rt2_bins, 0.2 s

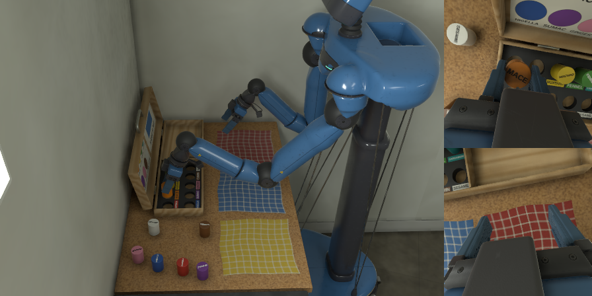R 436 -251 959, 57 0 -82, 0 -100 0, 94. L 676 138 941, 37 0 -93, 0 -100 0, 39. Base. Camera 513 1513 2154, -3 -80 -60, -100 3 1

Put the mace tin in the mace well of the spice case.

0 128 128 128 128 128 128 0 128 101 124 128 128 128 161 128 128 128
